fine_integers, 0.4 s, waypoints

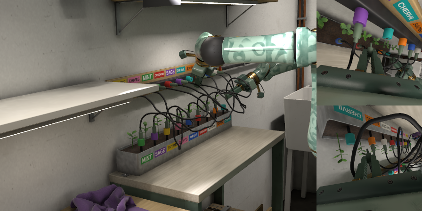R 598 -309 1028, 57 68 -46, -77 63 -1, 12. L 607 -49 1120, 46 -45 -77, 1 -86 51, 12. Base. Camera -202 1384 1362, 57 -80 -20, -82 -57 -4
59765,-30856,102840,-9018,18876,5321,1159,60747,-4872,112035,25487,1774,6168,1162,0,0,0

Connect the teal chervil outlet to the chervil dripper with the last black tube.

62048,-32606,102236,-9014,18879,5337,49,61335,-7475,113299,25490,1776,6164,0,14,1,-4
